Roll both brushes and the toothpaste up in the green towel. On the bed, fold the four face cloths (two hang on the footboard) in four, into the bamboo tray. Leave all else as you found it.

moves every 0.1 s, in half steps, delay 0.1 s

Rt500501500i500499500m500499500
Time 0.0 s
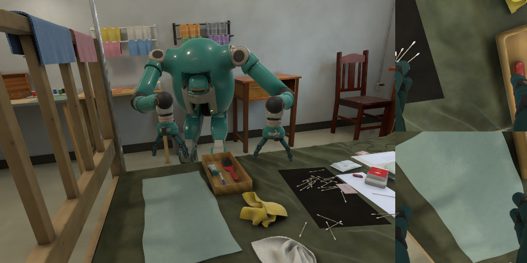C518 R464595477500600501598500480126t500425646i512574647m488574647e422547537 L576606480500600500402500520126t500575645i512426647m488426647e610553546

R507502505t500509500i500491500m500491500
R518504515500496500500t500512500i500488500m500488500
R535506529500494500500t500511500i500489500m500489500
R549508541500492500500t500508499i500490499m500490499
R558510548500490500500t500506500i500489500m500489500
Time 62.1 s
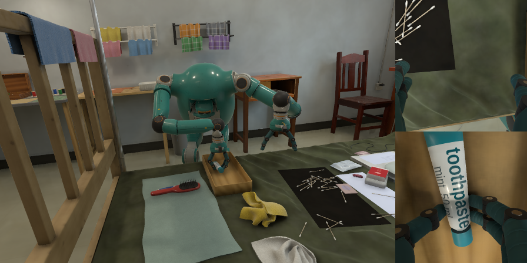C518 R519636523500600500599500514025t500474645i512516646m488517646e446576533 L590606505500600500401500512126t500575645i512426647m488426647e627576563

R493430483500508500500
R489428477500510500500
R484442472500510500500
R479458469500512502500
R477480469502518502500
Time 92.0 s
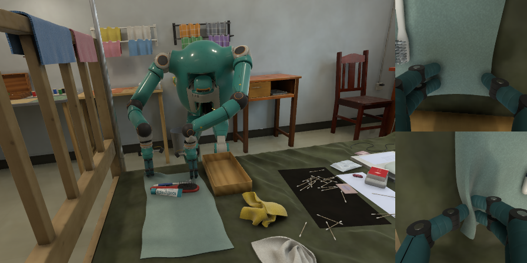C518 R429636513500600500523500403001t500502642i512519645m488523646e400561580 L483640515501600500481501598052t500535645i512466646m488465646e548553538

L497510505m500501501
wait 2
Lt500495500i500505500m500505500
hold
Lt500495500
Lt500495500
Lt500494500
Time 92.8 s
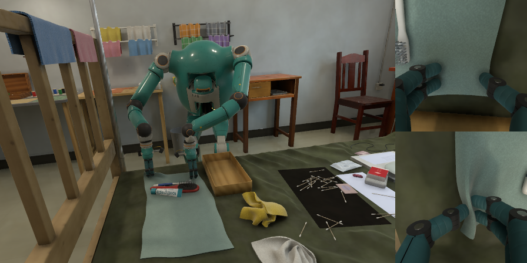C518 R429636513500600500523500403001t500502642i512519645m488523646e400561580 L483640515501600499481501598048t500531646i512467646m488466646e548553538

Li500504501m500500501
Lt500494499
Lt500494499i500505500
L499510504t500494500
Lt500495500i500501500
Lt500495500
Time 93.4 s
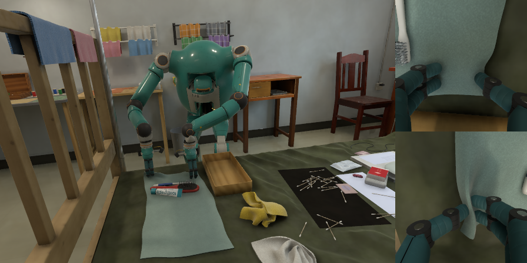C518 R429636513500600500523500403001t500502642i512519645m488523646e400561580 L483640515501600499481501598041t500525646i512467647m488466646e548553538

Lt500494500
Lt500494500
Lt500494500i500501500
Lt500494500
Lt500494499
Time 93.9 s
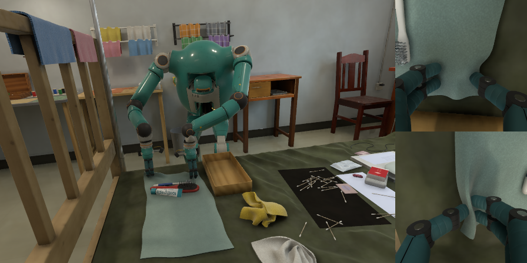C518 R429636513500600500523500403001t500502642i512519645m488523646e400561580 L483640515501600499481501598036t500519646i512467647m488465647e548553538

Lt500493499i500501500
Lt500494499
Lt500494500
Lt500495500i500500501
Lt500495500
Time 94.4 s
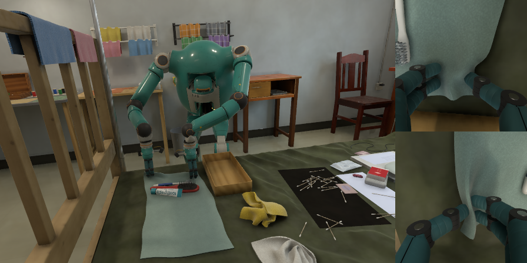C518 R429636513500600500523500403001t500502642i512519645m488523646e400561580 L483640515501600499481501598029t500512646i512467646m488465647e548553538

Lt500494500
Lt500494500
Lt500494500i500501500
Lt500494500
Lt500489494i500510498m500510498
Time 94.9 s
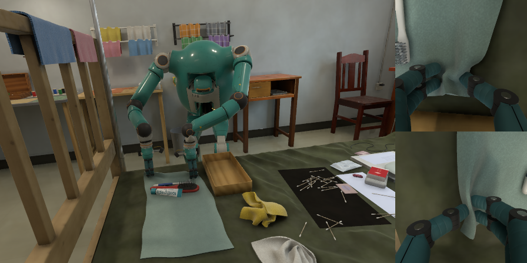C518 R429636513500600500523500403001t500502642i512519645m488523646e400561580 L483640515501600499481501598023t500505646i512466647m488465647e548553538

Lt500479487i500520496m500520496
Lt500474481i500527493m500527493
Lt500481486
Lt500484489i500522494m500519495
hold
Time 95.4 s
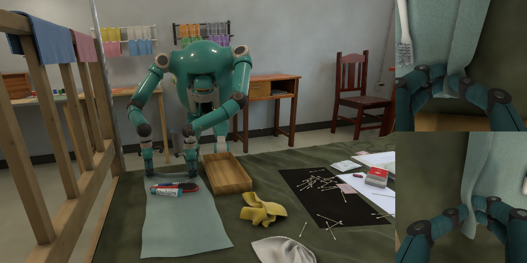C518 R429636513500600500523500403001t500502642i512519645m488523646e400561580 L483640514500600499481501598001t500492640i512473645m488475645e548553538

Lt500483488i500523493m500520494
hold
Li500523493
L501504506
L501500508
L499492508
L499484510
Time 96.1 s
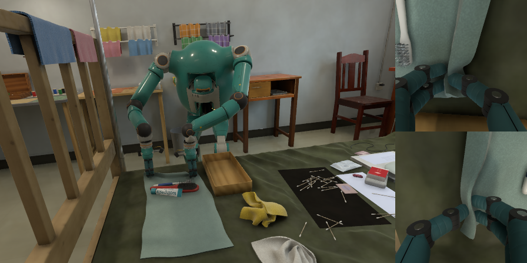C518 R429636513500600500523500403001t500502642i512519645m488523646e400561580 L483640515500600500481500598000t500492641i512473646m488475645e548553538

L497482510
L496488515
L495494521500498500500e504498497
R500500502 L494496525i500523493m500519494
L492496527500498500500
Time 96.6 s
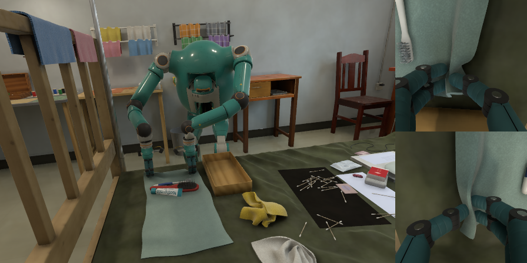C518 R429636513500600500523500403001t500502642i512519645m488522646e400561580 L482637520500600500481500598000t500493642i512474646m488476645e550553538

R498500502 L492498529
R498500502 L494498529i500524492m500520493
R501500504 L496498527500498500500t500482486
R499500506 L494498527
R497500510 L494500527
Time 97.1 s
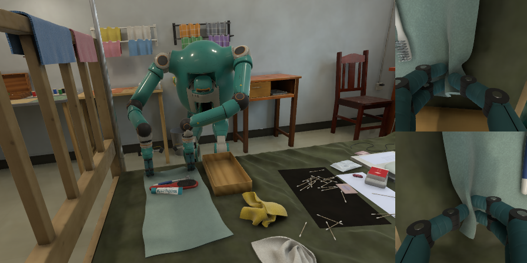C518 R429636514500600500523500403001t500502642i512519645m488522646e400562581 L480636527500600500479500598001t500493642i512474646m488476646e550555539

R496500515 L494500527
R495500519 L494500527502498500500m500520493
R493500521 L492498527
R494500525 L492500525
R494500527 L494500525
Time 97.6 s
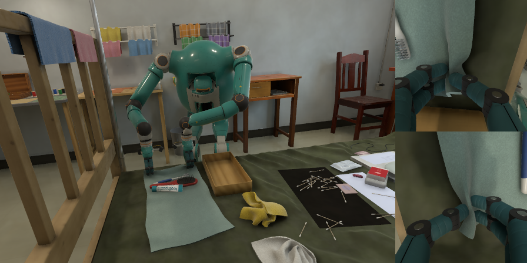C518 R427636519500600500523500403001t500502642i512519645m488522646e397562585 L478635534500600501479499598000t500492642i512474647m488476646e550557541

R492502527 L495500523
R493500523 L497500519500498500500e496500501
R496500517 L496500513
R497500508 L497500507
hold
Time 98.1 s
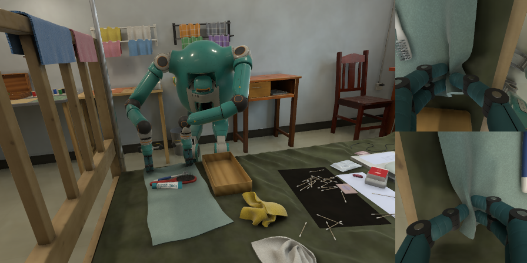C518 R426636524500600500523500403001t500502642i512519645m488522646e394561590 L477636539500600500478500598001t500494642i512475646m488477646e549557542

R498500502 Lt500481485
hold
Li500525491
hold
hold
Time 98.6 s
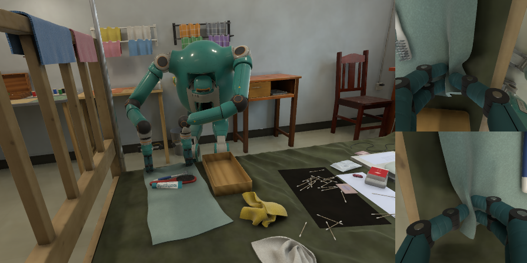C518 R426636525500600500523500403001t500502642i512519645m488522646e394561590 L477636539500600501478499598000t500493642i512475647m488477646e549557542

hold
R502492498 L502490498
R503482493 L503482493
R504472487 L504472485
R505466481 L505466479
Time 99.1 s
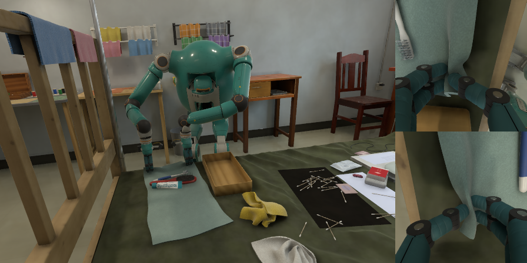C518 R426633524500600501523501403001t500502642i512519645m488522646e394561589 L477633538500600501478499597000t500493642i512474647m488477646e550556540

R507466479 L507464477
R506468475 L508466475
R506472475 L508468471
R508474471 L507468467
R508478469 L507472467
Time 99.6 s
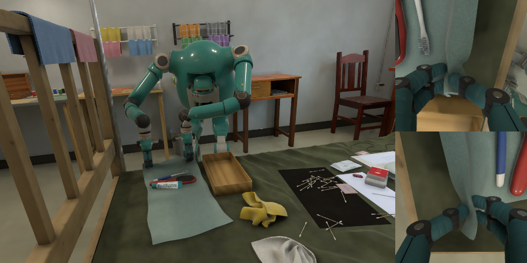C518 R428625518500600501523501403001t500502642i512519645m488522646e395558583 L479624531500600500478499597000t500492641i512474647m488476646e553552536

R509482466 L509476464
R509486464 L508482460
R509490464502500500500 L510488458502500500500e504480485
R509492462 L510492456e504480485
R510494460502500502500 L510494456502500500500
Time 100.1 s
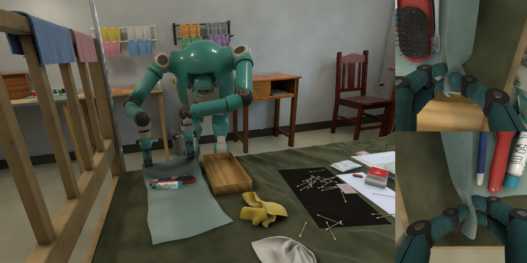C518 R430621508500600501523501403001t500502642i512519645m488522646e400557574 L481618521500600501478499598000t500492641i512474647m488477646e554547532

R511496462504500501500 L510496458504500501500
R509498462 L510498456
R509504464502500500500 L510506458502500500500
R509510464502500502500 L510512460504500499500
R509518466504500501500 L509520462504500501500
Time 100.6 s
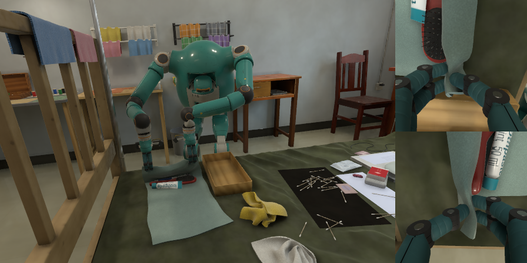C518 R433621498499600504522504403001t500502642i512519645m488522646e407555564 L484619509500600504478496597000t500494642i512475647m488478646e553545531

R509522466 L509524462502500502500
R509522466504500499500 L509524462502500502500
R509520466504500501500 L509522462504500501500
R509518466504500501500 L509522466m500520492
R508518471 L508520473502500500500
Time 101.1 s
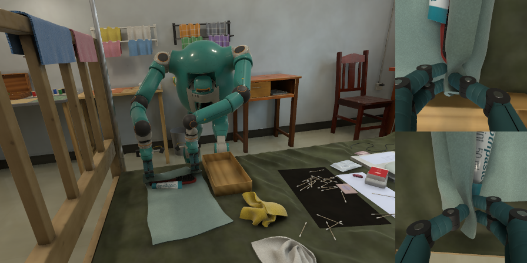C518 R435626490499600508522508403001t500502642i512519645m488522646e416552555 L486624500498600508478492597000t500493642i512474647m488477646e549545531

R507514477502500502500 L507516479502500500500
R504510485 L504510485502500500500
L503506492
R500502498
hold
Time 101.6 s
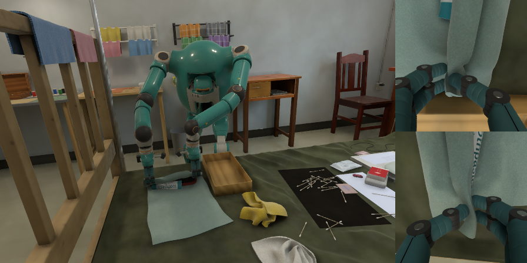C518 R436629484498599510522510403001t500502642i512519645m488522646e425549549 L488628495498599510478490597000t500492641i512474647m488477646e544544532

hold
hold
hold
hold
hold
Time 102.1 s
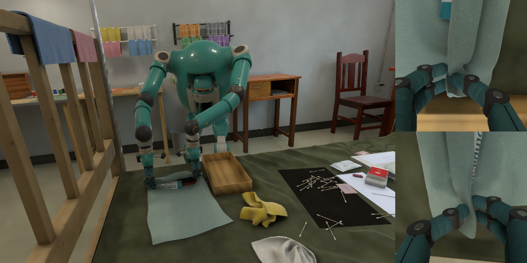C518 R436629484498599510522510403001t500502642i512519645m488522646e425549549 L488628495498599510478490597000t500494642i512475647m488478645e544544532

hold
hold
hold
R501500496 L501500496
R501502492 L501502492
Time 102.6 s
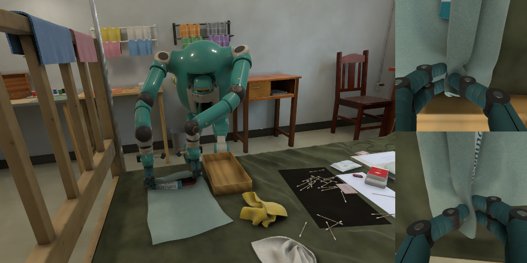C518 R436629484498599510522510403001t500502642i512519645m488522646e426548548 L488628495499599510478490597000t500492641i512474647m488477646e544544532

R504504485 L502504486
R506506483498498498500 L503504481498500500500
R505506479m500478491 L503506479
R503510481498500500500 L503510479498500500500
R506510483498500500500 L503512481
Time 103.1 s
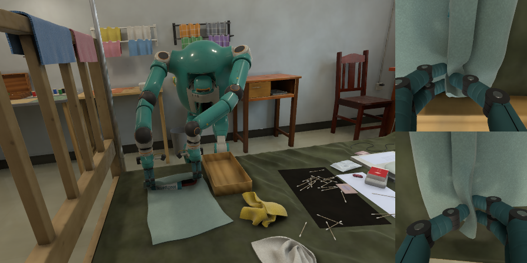C518 R437630480499600509523509403001t500502642i512519645m488522646e434544543 L489629490498600509478491597000t500493642i512475647m488477646e539542533

R504512487498500500500 L504510485
Re549466477 L503508490
Re532478487 L503506493
R500502500
Ri500480492 L500502498
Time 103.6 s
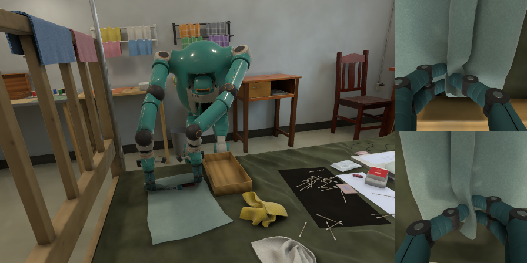C518 R438632478499600507522507403001t500502642i512520645m488522646e443537538 L489631487498600509478491597000t500494642i512475647m488478646e534541534

hold
hold
hold
hold
hold
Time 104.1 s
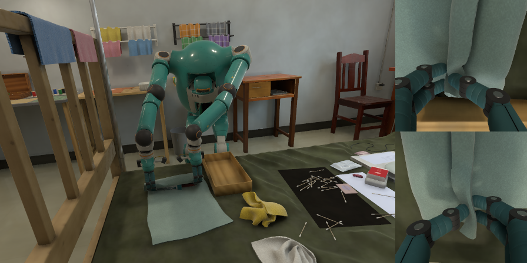C518 R438632477498600507522507403001t500502642i512520645m488522646e443537538 L489631487498600509478491597000t500492641i512474647m488477646e533541534

Rt500520486
Rt500511492i500486495m500483494 Lt500492492i500519493m500515495
Rt500489501i500498499m500495498 Lt500512501i500507498m500504499
Rt500473504i500507501m500504500 Lt500531504i500498500m500495501
Rt500470504i500509501m500507500 Lt500532503i500495500m500493501
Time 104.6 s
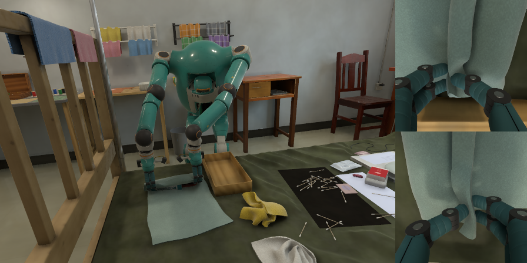C518 R438632477498600507522507403003t500500641i512519645m488521646e443537538 L489631487498600509478491597002t500497642i512477646m488479645e533541534

Rt500475502m500508501 Lt500531501i500493501
Rt500489501 Lt500521499
Rt500497500 Lt500515499i500499500
Rt500501500
Lt500504500
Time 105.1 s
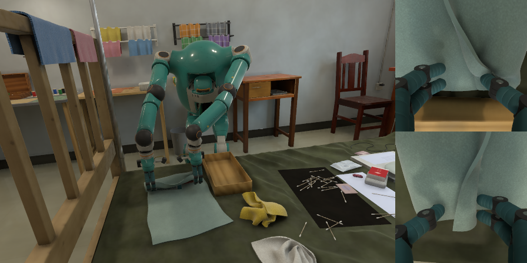C518 R438632478498600507522507403041t500470645i512528646m488528646e443537538 L489631487498600509478491597047t500537644i512472646m488472646e533541534

Lt500501501
Lt500498501
Lt500497501
Lt500496501
Lt500496501
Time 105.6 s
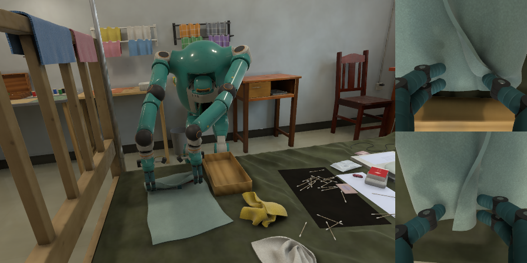C518 R438632477498600507522507403040t500471645i512528646m488528646e443537538 L489631487498600509478491597046t500536645i512472646m488472646e533541534

R499496494498500498500e469518513 L500496498498500498500t500496501
R499490496496500499500e430540531 L498490498496500499500t500497501
R496486501494500501500e426540535 L500486498494500499500t500497501
R499486504496500499500e449526528 L500486500494500499500
R502472498492500497500e451520525 L502476498492500499500t500499500
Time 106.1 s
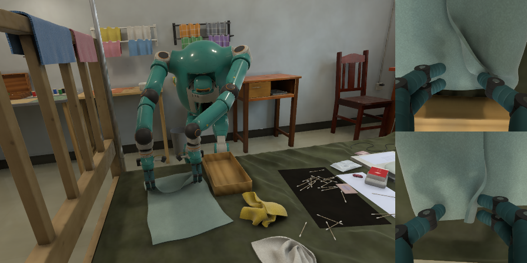C518 R438630477499600505522505403040t500471645i512528646m488528646e433543543 L489630487499600506478494597040t500530646i512472646m488472646e537542533

R503454492485500496500 L503458495483500496500
R504446487481500497500 L506446489479500497500e557482474
R508450483481500497500 L510450482481500497500e543478478
R511462480483500496500 L509460478486500498500e526482484
R508474485490500497500 L508476485492500497500e515488490
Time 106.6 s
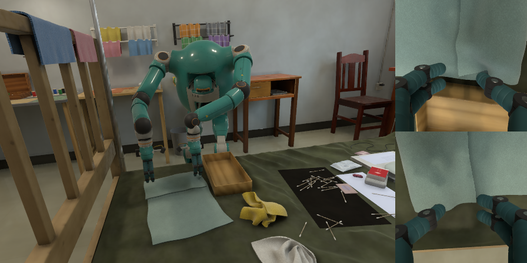C518 R439618474501599490523490403040t500471645i512528646m488528646e418547551 L491618484502599490478510597039t500529646i512472646m488472646e551538527

R504484489494500499500 L504486489494500499500e507492495
L503494495
hold
hold
R502502500t500499500i500501500m500502500 L500500498i500499500
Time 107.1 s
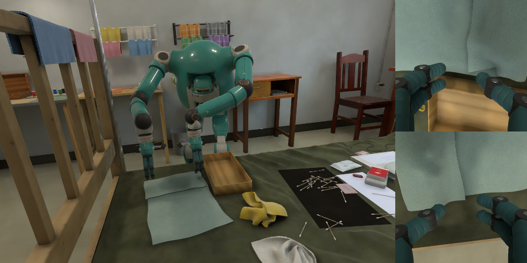C518 R440615472502599486522486404040t500471645i512528646m488528646e417547551 L492615482502599486478514597039t500529646i512472646m488472646e552537527

R503500495498494502500t500492500i500508500m500508500 L501500496500504498500t500508499i500492500m500492500
R505500491497486505500 L503500492499512496500
R508500485493478507500 L506502485497520492500
R511500480489472510500 L507504481495526491500t500503500
R513500478489468510500 L509504478497528490500
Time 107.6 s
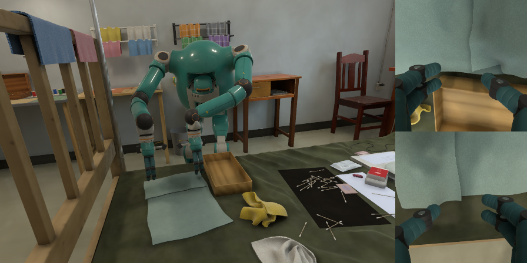C518 R441615469500598482534483408055t500463645i512535646m488535646e419547550 L493616479505599484489516598054t500536645i512465646m488465646e550536526

R513500478489468510500 L509502476497528490500
R513500478490468512500 L509502476495528491500
R513500478490468512500 L507502479495528491500
R511500478490468512500 L507502479497528490500
R509500478489468510500 L509504478497528490500
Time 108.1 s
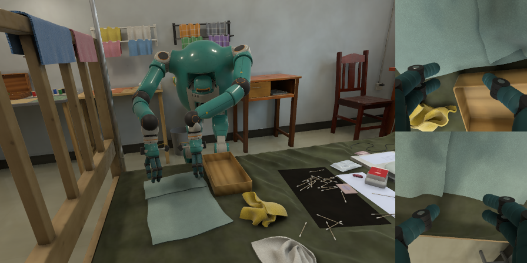C518 R445615463498596472562480424056t500463645i512536646m488536646e421545548 L495616473509597479517520597055t500537645i512465646m488465646e548535526

R511500478489468510500 L511504478495528491500
R513500478490468512500 L509504478495528493500
R513498478490468512500 L509502478497528490500
R511500478489468510500 L509502478497528490500
R509500478489468510500 L509502478495528491500
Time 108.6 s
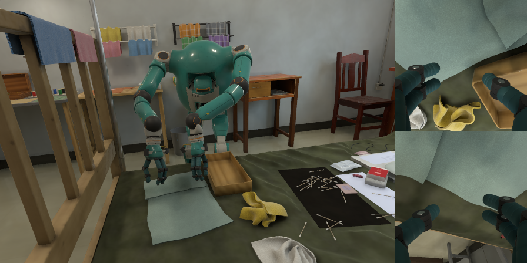C518 R448615458498593463582481446056t500463645i512536646m488536646e423545547 L498617468510596474541520589055t500537645i512465646m488465646e547534526

R511500478490468512500 L509504478495528491500
R513500478490468512500 L509502478495528491500
R511500478489468510500 L509502478497528490500
R511500478489468510500 L509502478497528490500
R511502478490468512500 L509504478495528491500
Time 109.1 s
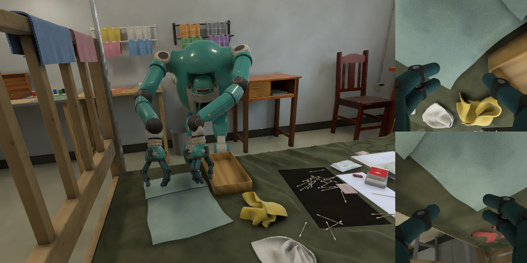C518 R451615451502588453597486478056t500463645i512536646m488536646e425544545 L501618461511594466567518572055t500537645i512465646m488465646e546534526

R511502478490468512500 L509504478495528491500
R509500478489468510500 L511504478497528490500
R509500480489470510500 L507502481497526492500
R510500482491474509500 L508502483497524492500e503494495
R508500487493482507500 L506502487497518494500
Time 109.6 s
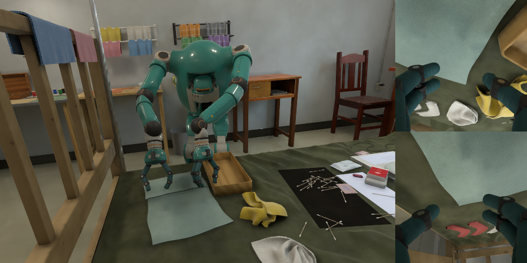C518 R454615445508584446600495508056t500463645i512536646m488536646e428543544 L503619455509591460584514552055t500537645i512465646m488465646e546534526

R503500490497488505500 L504502489497512496500
R501500494498492502500
hold
hold
hold
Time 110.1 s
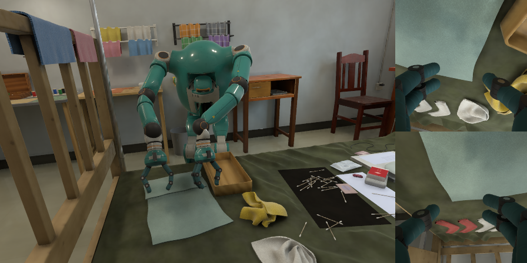C518 R455615443511583445599498516056t500463645i512536646m488536646e430542543 L504619453508591458588513545055t500537645i512465646m488465646e546534526

L500498500
R500498500
hold
Re486506500 Le511504492
hold
Re480514501 Le516506487
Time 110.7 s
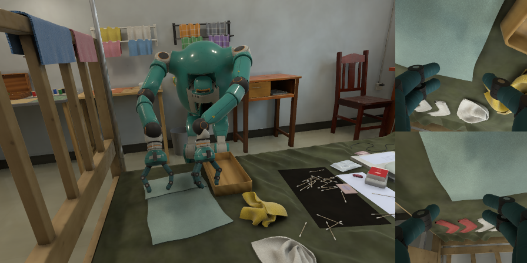C518 R455616443510583445599498516056t500463645i512536646m488536646e428543543 L504619454508591459588513546055t500537645i512465646m488465646e548534525

Re480516499 Le516506487
Re478520501 Le518510487
R500494498e480516499 L500494498e516508487
Re480520499 Le518510487
Re478522499 Le518512485
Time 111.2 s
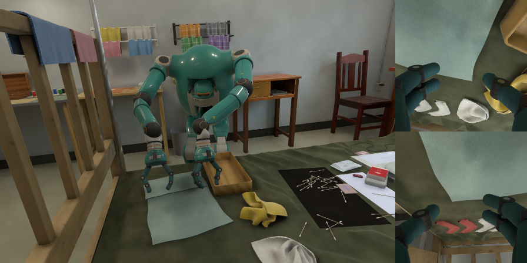C518 R455615443510583445599498516056t500463645i512536646m488536646e422548543 L504619453508591458588513545055t500537645i512465646m488465646e552537521

Re477524497 L500500498e518514485
R500496498e477524497 L498498498e518514485
Re477524497 Le520516485
Re477526495 Le520516485
Re477528495 Le520518483
